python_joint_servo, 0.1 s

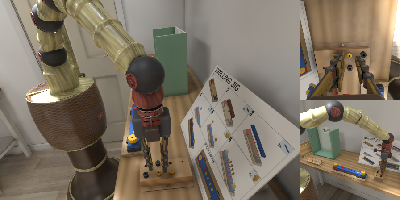R joints 32 42 23 60 0 57 41, 654 -389 83, -2 1 -100, -96 -29 2, 26. Torso joints 265. Base. Camera 777 -727 488, -29 83 -47, 96 26 -12
arm.servo_j([0.559, 0.729, 0.395, 1.040, 0.000, 0.995, 0.719])
arm.gripper.move(0.026)
torso.move(0.265)
base.move(0.000, 0.000, 0.000)

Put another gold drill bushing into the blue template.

arm.servo_j([0.560, 0.751, 0.406, 1.033, -0.003, 0.960, 0.720])
